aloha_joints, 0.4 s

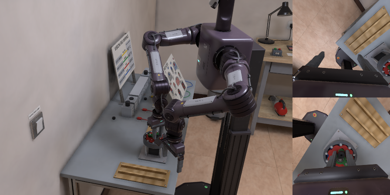R joints 88 -7 -123 90 -57 -2 -107, 352 72 138, 0 0 -100, 91 41 0, 29. L joints 90 76 -122 121 -62 -15 -28, 328 322 170, -1 -1 -100, 36 -93 0, 109. Torso joints 877. Base. Camera 608 1370 1069, -13 -87 -47, -99 13 3
[1.574, 1.329, -2.127, 2.106, -1.083, -0.265, -0.496, 0.99, 1.542, -0.131, -2.147, 1.567, -1.000, -0.033, -1.864, 0.26, 0.877, 0.000, 0.000, 0.000]

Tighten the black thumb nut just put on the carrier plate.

[1.570, 1.327, -2.129, 2.102, -1.076, -0.267, -0.498, 0.99, 1.573, -0.154, -2.189, 1.574, -0.953, -0.006, -2.582, 0.26, 0.879, 0.000, 0.000, 0.000]
